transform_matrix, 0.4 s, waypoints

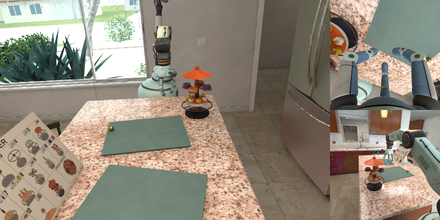R 19 -658 1117, 1 -3 -100, -99 -12 -1, 40, tips 0 -28 146, 24 14 146, -24 14 147. Base. Camera 71 -1911 1590, -5 91 -42, 100 2 -6
matrix: 0.125 -0.992 0.010 0.019 -0.992 -0.125 -0.031 -0.658 0.033 -0.006 -0.999 1.117; gripper: 0.040; thumb: 0.000 -0.028 0.146; index: 0.024 0.014 0.146; middle: -0.024 0.014 0.147
base: 0.000 0.000 0.000

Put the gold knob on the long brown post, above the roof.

matrix: 0.077 -0.997 0.006 -0.018 -0.996 -0.077 -0.045 -0.684 0.046 -0.003 -0.999 1.031
